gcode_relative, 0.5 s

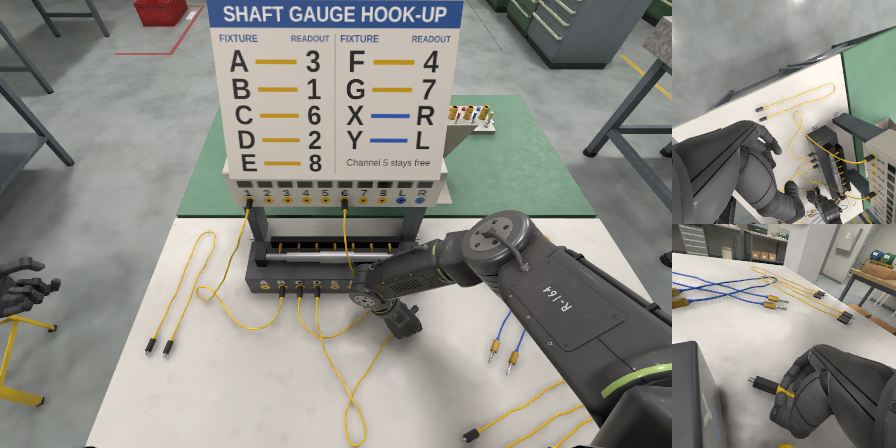R 410 -176 0, 36 -24 -90, -77 -63 -14, 0, tips 14 29 90, 16 45 91, 5 36 61, -8 34 55, -18 33 50. L 364 442 313, 36 -92 -16, -1 -17 98, 23, tips 13 -15 90, 14 -64 91, 5 -36 63, -8 -34 56, -18 -33 50. Base. Head 0 53. Camera 127 3 752, 61 0 -80, 0 -100 0

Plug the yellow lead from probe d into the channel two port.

T1 G91 G1 X0.0 Y0.0 Z18.7 A0.0 B0.0 C0.0 S0.1
T1 M100 (thumb) 0.0 -0.4 1.3
T1 M100 (index) -0.1 0.0 1.3
T1 M100 (middle) 0.1 0.1 -4.1
T1 M100 (ring) 0.0 0.0 -2.7
T1 M100 (little) 0.7 0.5 -2.6
T2 G91 G1 X-0.1 Y-0.1 Z0.1 A0.0 B0.0 C0.0 S23.1
